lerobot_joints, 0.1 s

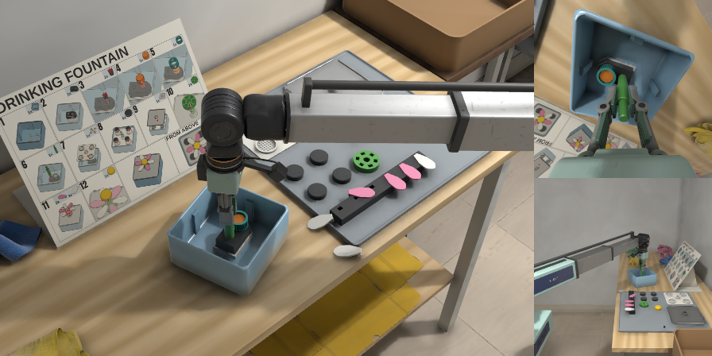R joints 38 93 248 249 1 -93 -169, 808 -580 108, 0 1 -100, 75 66 1, 16. Torso joints 596. Base. Camera 1320 125 1109, -45 -52 -72, -76 65 0
{"j1.pos": 37.6, "j2.pos": 93.0, "j3.pos": 248.0, "j4.pos": 248.5, "j5.pos": 0.7, "j6.pos": -93.3, "j7.pos": -168.9, "grip.pos": 17, "t1.pos": 595.7, "forward.pos": 0.0, "left.pos": 0.0, "turn_left.pos": 0.0}

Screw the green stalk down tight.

{"j1.pos": 37.6, "j2.pos": 93.0, "j3.pos": 247.9, "j4.pos": 248.4, "j5.pos": 0.7, "j6.pos": -93.2, "j7.pos": -163.4, "grip.pos": 0, "t1.pos": 595.7, "forward.pos": 0.1, "left.pos": 0.0, "turn_left.pos": 0.0}
